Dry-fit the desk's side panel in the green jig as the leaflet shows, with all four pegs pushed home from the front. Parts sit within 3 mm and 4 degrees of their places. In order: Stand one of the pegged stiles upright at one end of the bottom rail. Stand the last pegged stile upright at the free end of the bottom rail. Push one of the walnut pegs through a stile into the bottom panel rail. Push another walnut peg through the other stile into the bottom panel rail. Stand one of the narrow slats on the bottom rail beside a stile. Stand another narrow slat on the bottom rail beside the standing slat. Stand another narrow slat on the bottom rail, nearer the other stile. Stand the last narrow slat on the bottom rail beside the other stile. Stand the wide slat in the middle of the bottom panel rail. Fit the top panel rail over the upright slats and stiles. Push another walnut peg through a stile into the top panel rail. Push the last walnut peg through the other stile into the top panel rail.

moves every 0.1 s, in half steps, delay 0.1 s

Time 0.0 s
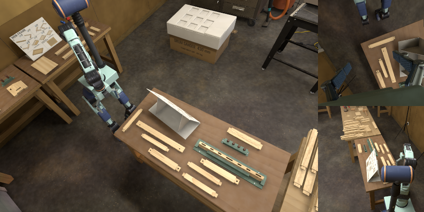C557 R386752422500600501565500576138e342655493

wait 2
B498502498
B497505495
B495507492
B494509490
B492512487
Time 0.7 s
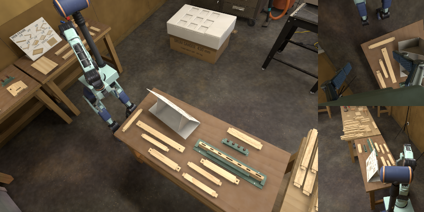C557 R385752424500600501566500575138e342655495

B491514485
B490516483
B488518481
B487520478
B486522476
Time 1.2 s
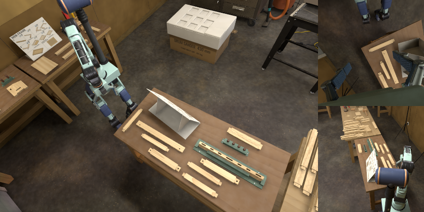C557 R380752431500600501571499571138e343655504

B484524475
B483526473
B482528471
B481530468
B481531467
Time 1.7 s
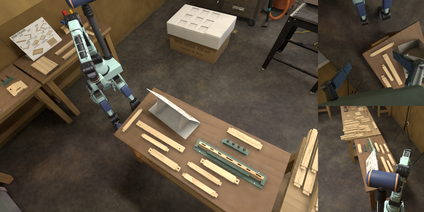C557 R374752442500600501578499563138e344655518

B480532465
B479533465
B478535463
B476537461
B476537461
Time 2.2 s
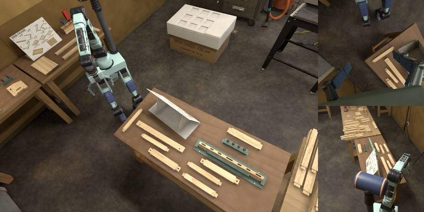C557 R368752458500600501586499552138e349655537

B476539459
B476539459
B476540458
B475541457
B474541457
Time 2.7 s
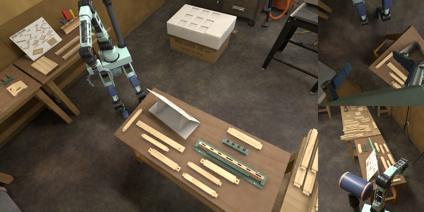C557 R364752477500600501593499538138e357655558

B474541456
B474541457
B474542456
B475541457
B475540457
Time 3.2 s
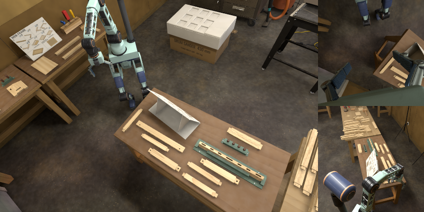C557 R363752498500600501598499522138e369655579

B475539458
B475540458
B476539459
B476538460
B477537461
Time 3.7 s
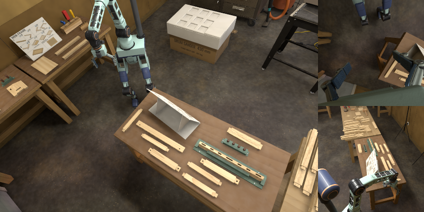C557 R365752518501600501600499506138e384655597

B478535462
B478534463
B478534464
B480532466
B481531468
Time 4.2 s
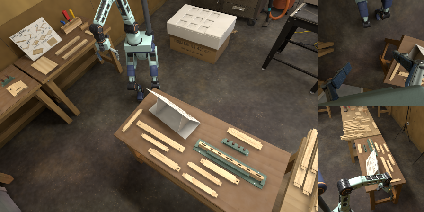C557 R369752535501600501600499492138e400655611

B482528470
B482527471
B483525473
B485524475
B487522477
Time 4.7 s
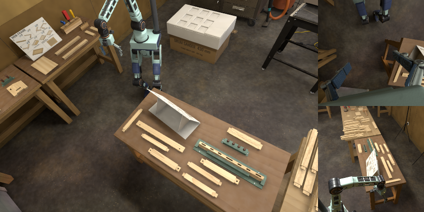C557 R374752548501600500598499481138e414655620

B488519479
B489516482
B490515484
B491513487
B493510489
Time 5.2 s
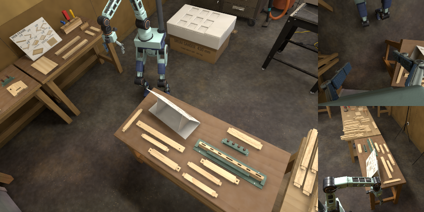C557 R378752556501600500596500474138e423655625

B495508491
B496506494
B497503497
B499501499
B500501499
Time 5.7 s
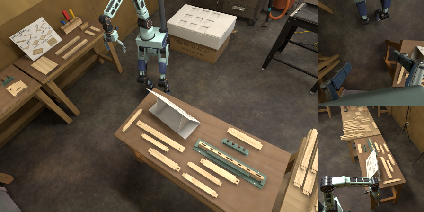C557 R380752558501600500596500471138e427655627

B501503499
B501505499
B501507499
B501509498
B501511498
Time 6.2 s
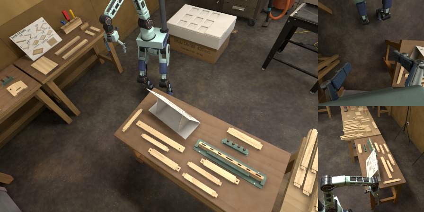C557 R382752557501600500596499471138e429655626

B501513497
B502515497
B502516497
B502517496
B502519496
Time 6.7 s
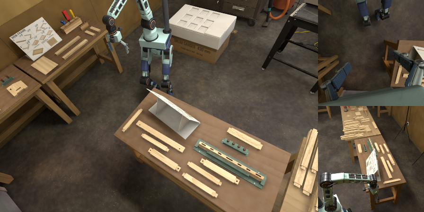C557 R388752555501600501595500470138e435655623

B503522496
B503523495
B503525494
B503526495
B504528495
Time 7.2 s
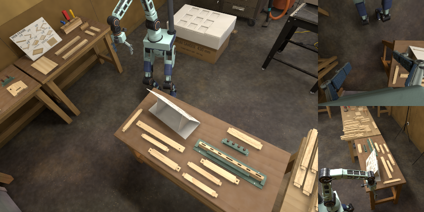C557 R397752551501600500595499468138e446655618

B504529494
B504530493
B504531493
B504533493
B505535493
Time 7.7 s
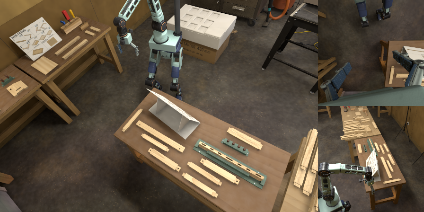C557 R410752545501600500594499466138e460655611

B505535493
B505536493
B504536492
B505537492
B505538492
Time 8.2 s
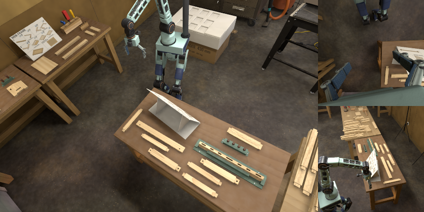C557 R425752537501600500593500463138e477655603

B505539492
B505539492
B505539492
B505540492
B505541491
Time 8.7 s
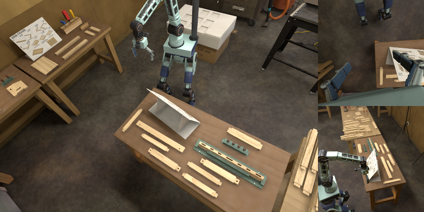C557 R442752529501600500592500460138e495655592

B506541491
B506540492
B505540492
B505541492
B505540492
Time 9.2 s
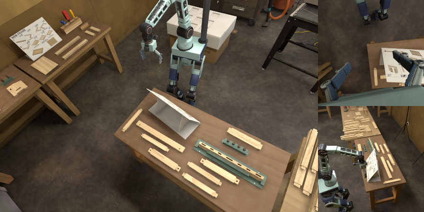C557 R458752519501600500591500457138e514655581

B505539492
B505539491
B505538492
B505539492
B505538492
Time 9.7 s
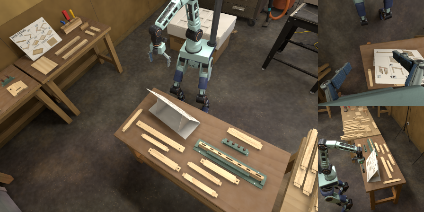C557 R474752510501600500589499455138e531655570

B505537492
B505535493
B505535493
B504534493
B504533493
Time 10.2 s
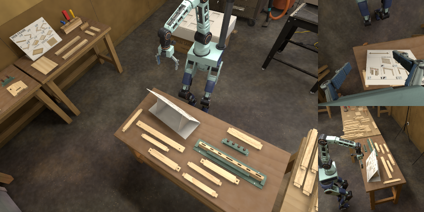C557 R488752500501600500588500452138e547655558

B504532493
B504531493
B504529494
B504527495
B504526495
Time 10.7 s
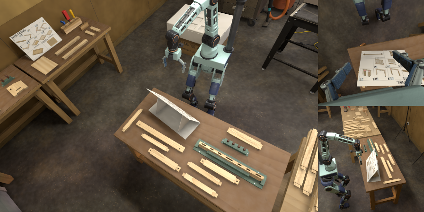C557 R500752492501600500587500450138e561655549

B503525494
B503524495
B502522496
B502520496
B502518496
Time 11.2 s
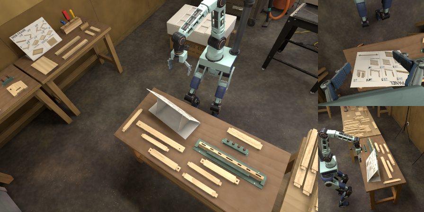C557 R509752485501600500586500448138e571655541

B503516496
B502514497
B502513497
B501511498
B501509498
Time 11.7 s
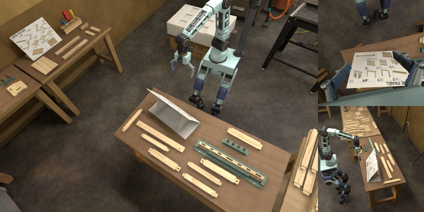C557 R514752481501600500585500447138e578655535

B501507499
B501505499
hold
B500501500
hold
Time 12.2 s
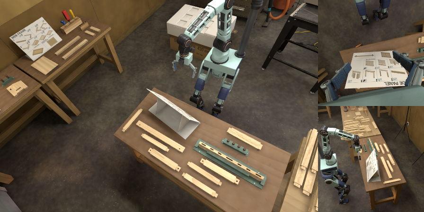C557 R516752480501600500585500447138e580655533

hold
hold
hold
R507502489500494498460
R514506479502490498460
R512504483502492498460
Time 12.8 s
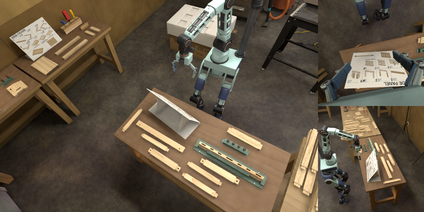C557 R517752479501600500586499449138e580655533

R505502494500498500460
R500500500498500500460
R500500500500500500460
R500500500500500500460
R500500500500500500460
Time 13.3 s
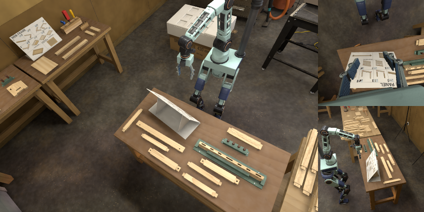C557 R518753477502600501587499451079e580656532

R500500502500500500460
R500500500500500500460
R500500500500500500465
hold
B501500500
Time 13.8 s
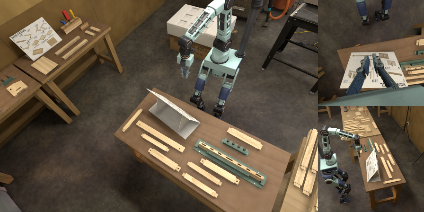C557 R518753477502600501587499451006e580656532

B506503500
B515507500
B526512500
B536516500
B544520500
